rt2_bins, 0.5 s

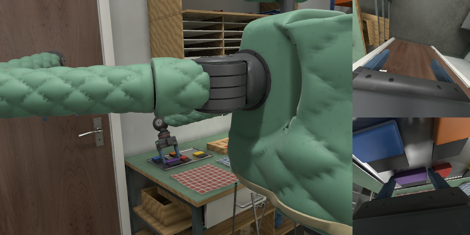R 826 -78 821, -42 0 -91, 0 -100 0, 84. L 755 467 1159, 0 0 -100, 0 100 0, 110. Base. Camera -430 707 1346, 82 -54 -19, -56 -83 -6

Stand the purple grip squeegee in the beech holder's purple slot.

0 129 128 128 129 128 128 162 128 128 128 128 128 128 0 128 128 128
